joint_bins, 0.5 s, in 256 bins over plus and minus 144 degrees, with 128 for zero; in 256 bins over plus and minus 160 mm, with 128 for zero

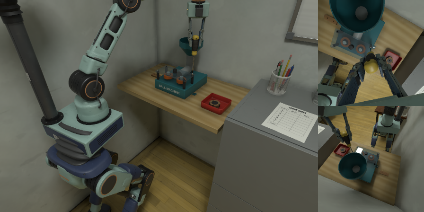R joints 14 35 -23 53 13 95 116, 544 -249 1097, -1 0 -100, 51 -86 0, 32. Torso joints 261. Base. Camera -446 -622 1425, 70 43 -57, 50 -86 -2

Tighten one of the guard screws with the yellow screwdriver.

133 128 137 127 123 128 78 42 128 128 128 128
